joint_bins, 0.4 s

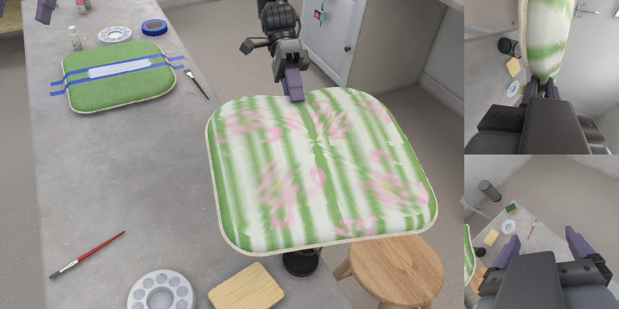R joints 18 22 -37 123 6 -88 36, 531 -120 1257, 71 0 -71, 0 -100 0, 94. L joints -33 4 2 115 23 -18 98, 400 389 1076, 82 40 -41, 36 18 91, 20. Torso joints 697. Base. Camera 1084 467 1586, -68 -22 -70, -30 95 0

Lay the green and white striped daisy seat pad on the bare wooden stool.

128 128 128 128 128 128 128 255 122 126 154 126 145 130 144 30 127 128 128 128
